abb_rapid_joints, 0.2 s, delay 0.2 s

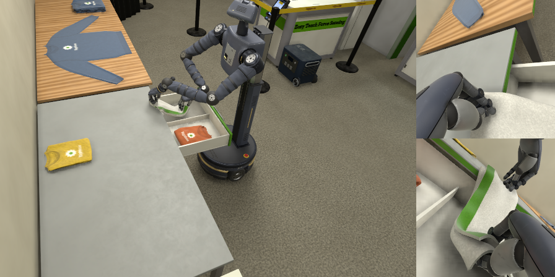R joints 48 25 -115 106 -23 -90 115, 427 -54 718, 43 0 -90, 90 -1 43, 5, tips 15 32 126, 22 52 126, 4 52 126, -13 49 122, -28 49 109. L joints 51 3 -52 65 -135 61 172, 618 -69 823, 0 -1 -100, -63 78 -1, 0, tips 14 -54 120, 22 -47 124, 4 -51 125, -12 -46 121, -27 -49 109. Torso joints 692. Base. Camera 1016 1498 2026, -34 -63 -69, -91 40 8
T_ROB_R: MoveAbsJ [47.9,24.5,-114.6,105.7,-23.0,-89.7,115.1], vmax, fine, tool0;
T_ROB_R: g_MoveTo 5.3;
T_ROB_R: Set_thumb [15.1,31.6,125.9];
T_ROB_R: Set_index [22.3,52.1,126.2];
T_ROB_R: Set_middle [4.3,51.7,125.8];
T_ROB_R: Set_ring [-12.5,48.6,122.5];
T_ROB_R: Set_little [-28.0,48.9,109.3];
T_ROB_L: MoveAbsJ [50.5,3.4,-52.2,64.7,-135.3,60.5,172.2], vmax, fine, tool0;
T_ROB_L: g_MoveTo 0.0;
T_ROB_L: Set_thumb [14.0,-53.8,119.9];
T_ROB_L: Set_index [22.3,-46.5,123.8];
T_ROB_L: Set_middle [3.6,-51.0,124.7];
T_ROB_L: Set_ring [-11.9,-46.4,121.5];
T_ROB_L: Set_little [-27.2,-48.7,109.4];
Set_torso [692.2];
Set_base [0.0,0.0,0.0];

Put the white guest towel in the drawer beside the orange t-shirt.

T_ROB_R: MoveAbsJ [47.6,24.6,-114.4,105.6,-22.2,-89.2,114.9], vmax, fine, tool0;
T_ROB_R: g_MoveTo 0.0;
T_ROB_R: Set_thumb [17.7,61.0,114.7];
T_ROB_R: Set_index [19.6,36.1,119.4];
T_ROB_R: Set_middle [4.9,44.5,121.7];
T_ROB_R: Set_ring [-12.2,47.8,121.8];
T_ROB_R: Set_little [-27.8,49.7,109.3];
T_ROB_L: MoveAbsJ [50.6,3.3,-52.2,64.2,-135.2,60.3,171.8], vmax, fine, tool0;
T_ROB_L: Set_thumb [18.8,-73.4,108.3];
T_ROB_L: Set_index [18.8,-33.6,117.6];
T_ROB_L: Set_middle [4.4,-42.7,120.5];
T_ROB_L: Set_ring [-12.1,-47.1,121.8];
T_ROB_L: Set_little [-27.3,-48.6,109.4];
